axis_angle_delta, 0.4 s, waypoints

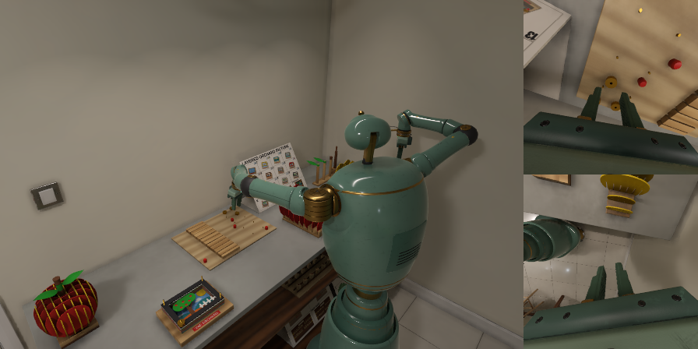R 316 -512 289, 0 0 -100, 61 -79 0, 18. L 677 286 64, 15 7 -99, -44 90 0, 34. Base. Camera -654 886 952, 78 -45 -44, -51 -86 -2

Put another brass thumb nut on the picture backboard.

right position: 0.0 0.0 0.0
left position: 0.1 0.0 -3.8; rotation: -0.26 -0.91 -0.31 0.3
base: 0.0 0.0 0.0
